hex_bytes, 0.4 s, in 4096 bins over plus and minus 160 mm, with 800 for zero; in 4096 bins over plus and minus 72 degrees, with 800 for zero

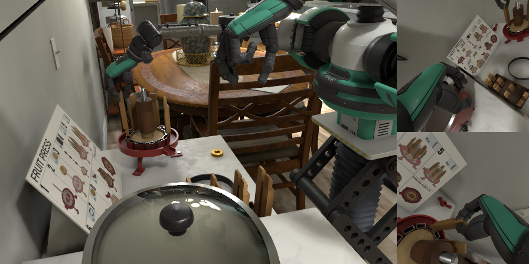R -262 340 1048, -7 97 24, -98 -2 -21, 5, tips 15 36 124, 24 56 126, 6 56 125, -10 43 56, -22 41 51. L 81 162 582, 0 100 0, 98 0 -20, 33, tips 15 -23 124, 23 -71 126, 6 -71 125, -10 -40 66, -22 -39 59. Base. Camera 591, -1 42 91, 100 3 0

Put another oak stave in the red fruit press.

84A7CF91C7D780C810FFF7FE7F380D7F77EF7F8800800800800800800800800800800800800800800800A63800800800800800800800800800800800800800800800800800800
